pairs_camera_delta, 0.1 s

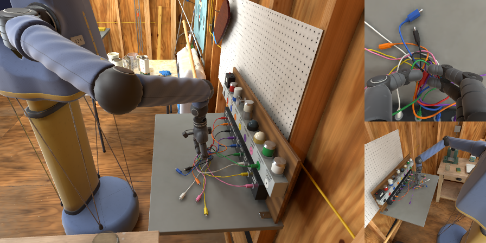R 97 160 1163, 9 82 57, -16 -55 82, 9, tips 0 -17 159, 15 14 160, -15 15 161. Base. Camera 837, 1 -84 -54

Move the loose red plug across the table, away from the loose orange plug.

position x=+0 y=+0 z=+0 grip=-3 thumb thumb_x=+0 thumb_y=-2 thumb_z=-1 index index_x=+0 index_y=-5 index_z=+0 middle middle_x=+0 middle_y=-6 middle_z=+0 | base forward=+0 left=+0 turn_left=+0.0
